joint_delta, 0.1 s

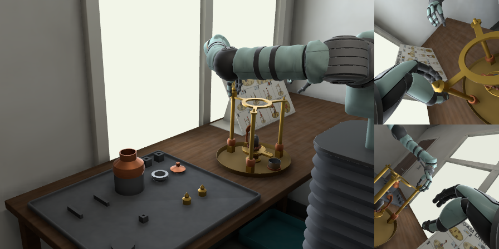R joints 46 87 -77 108 28 38 30, 440 -249 242, 34 62 -71, 46 55 70, 44, tips 12 11 105, 20 68 106, 6 67 105. L joints 79 30 -67 65 123 -70 -23, 551 -1 245, 0 1 -100, -11 99 1, 26, tips 13 -20 105, 20 -59 105, 5 -58 105. Torso joints 328. Base. Camera -377 1195 698, 65 -67 -36, -72 -70 0

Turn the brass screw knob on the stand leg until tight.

R500500499497497504501500t500500500i500500500 L537558402641285660871504t500501500i500499500m500498500 B500500500
